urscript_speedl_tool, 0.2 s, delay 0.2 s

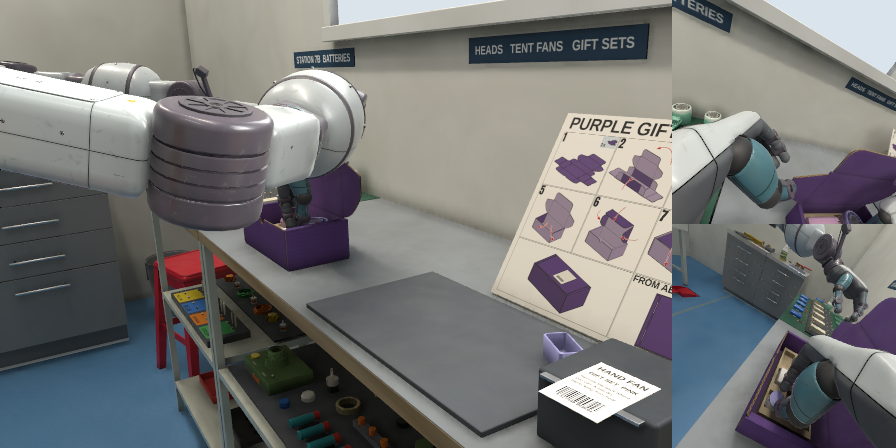R -92 297 1117, -7 100 -3, -47 0 88, 5, tips 21 40 153, 24 76 155, 9 54 91. L -143 184 1383, 47 58 -67, -82 0 -58, 30, tips 22 -33 153, 30 -83 155, 6 -83 154. Base. Camera 368, -1 26 97, 100 6 0

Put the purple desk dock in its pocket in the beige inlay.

speedl(in_tool([0.007, -0.005, -0.092, 0.00, 0.00, 0.00]), a=5) # right
rq_move(233) # right
set_thumb([0.000, -0.023, 0.000]) # right
set_index([-0.003, 0.022, 0.000]) # right
set_middle([0.000, 0.000, 0.000]) # right
speedl(in_tool([0.000, 0.000, 0.000, 0.00, 0.00, 0.00]), a=5) # left
rq_move(191) # left
set_thumb([0.000, 0.000, 0.000]) # left
set_index([0.000, 0.000, 0.000]) # left
set_middle([0.000, 0.000, 0.000]) # left
set_base([0.000, 0.000, 0.00])
